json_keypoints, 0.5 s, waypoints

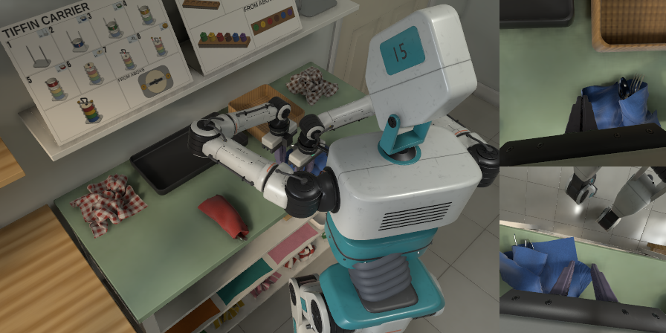R 350 120 794, 4 1 -100, -54 84 -2, 40. L 435 174 798, 0 -9 -100, 56 -83 7, 2. Base. Camera -576 505 1942, 66 -14 -74, -21 -98 0
{"right": {"points": [344.5, 119.1, 913.5, 366.0, 94.6, 794.2, 333.4, 145.0, 793.1]}, "left": {"points": [435.8, 184.1, 918.0, 441.5, 164.6, 799.2, 429.3, 182.5, 797.7]}, "base": [0.0, 0.0, 0.000]}

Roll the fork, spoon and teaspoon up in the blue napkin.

{"right": {"points": [347.8, 113.4, 910.6, 366.0, 93.1, 791.2, 339.8, 133.7, 790.1]}, "left": {"points": [436.1, 185.4, 913.9, 440.4, 167.3, 795.0, 429.2, 183.8, 793.7]}, "base": [0.1, -0.2, -0.001]}
